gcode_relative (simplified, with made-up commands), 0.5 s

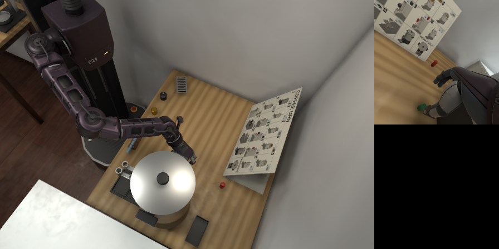R 600 42 105, 0 0 -100, 99 14 0, 52, tips 12 7 105, 20 71 105, 6 71 105, -8 34 55, -18 33 50. Base. Camera 861 -264 1152, -31 35 -88, 68 73 5

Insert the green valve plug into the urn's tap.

G91 G1 X-2.3 Y-15.4 Z-33.3 A0.0 B0.2 C-0.1 S52.2
